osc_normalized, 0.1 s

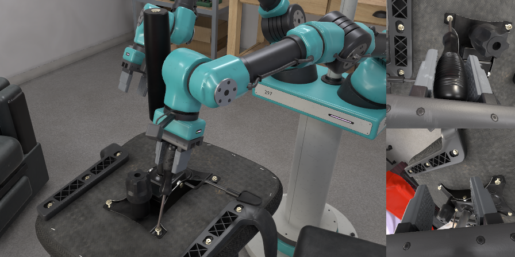R 713 -260 973, 48 -1 -88, -86 21 -47, 49. L 871 49 967, 27 -2 -96, 9 -99 5, 34. Camera 1319 519 1450, -63 -57 -53, -67 74 0

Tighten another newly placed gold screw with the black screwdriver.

[0.000, 0.000, 0.000, 0.000, 0.000, 0.000, -0.03, -0.002, 0.001, 0.000, 0.081, 0.003, -0.311, 0.99]
